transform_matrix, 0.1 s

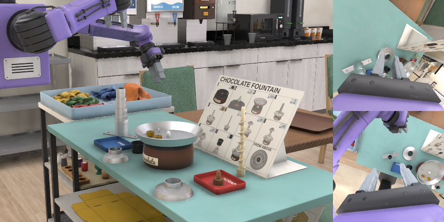R 495 122 458, 18 11 -98, 51 -86 0, 62. L 684 111 229, 9 -53 -84, 15 -83 54, 26. Base. Camera -310 -1543 537, 51 83 -23, 85 -53 0
right matrix: 0.842 0.507 0.181 0.495 0.496 -0.862 0.107 0.122 0.210 -0.001 -0.978 0.458; gripper: 0.062
left matrix: 0.984 0.153 0.092 0.684 0.178 -0.829 -0.531 0.111 -0.005 0.539 -0.843 0.229; gripper: 0.026
base: 0.000 0.000 0.000

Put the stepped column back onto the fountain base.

right matrix: 0.843 0.507 0.181 0.497 0.496 -0.862 0.107 0.122 0.210 -0.001 -0.978 0.424
